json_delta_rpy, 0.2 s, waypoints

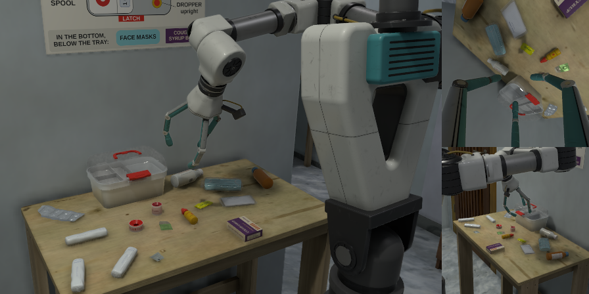R 532 47 155, 49 0 -87, -22 97 -12, 77, tips 0 -44 200, 40 23 200, -39 23 200. Base. Camera -397 578 558, 78 -53 -35, -55 -83 3

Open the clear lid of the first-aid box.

{"arm": {"position": {"x": 3.4, "y": 30.3, "z": -10.6}, "rotation": {"roll": -2.8, "pitch": -8.7, "yaw": 3.7}, "grip": 0.32, "thumb": {"thumb_x": 0.0, "thumb_y": 12.0, "thumb_z": 0.0}, "index": {"index_x": -10.0, "index_y": -6.0, "index_z": 0.0}, "middle": {"middle_x": 11.0, "middle_y": -6.0, "middle_z": 0.0}}, "base": {"forward": -0.1, "left": 0.0, "turn_left": 0.0}}
